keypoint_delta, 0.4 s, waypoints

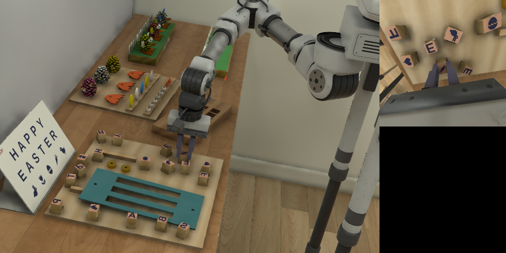R 90 822 1345, 0 100 0, -99 0 15, 20. Base. Camera 1661, 6 48 88, 99 -13 0

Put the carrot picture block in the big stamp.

R504456515490499501510499499 B500500500
